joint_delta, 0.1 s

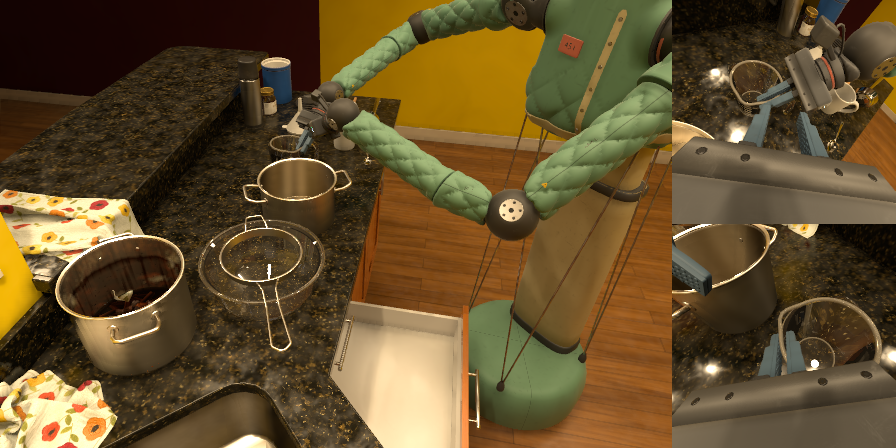R joints -27 67 7 111 -106 26 -22, 648 -569 1022, 74 33 -59, 47 -88 10, 8. L joints 51 -7 -70 82 -113 54 -19, 623 -503 1107, -10 -80 -59, -99 5 9, 38. Torso joints 915. Camera 1318 665 1799, -43 -66 -61, -84 54 0

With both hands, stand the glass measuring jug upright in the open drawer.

R412459576559428512554492
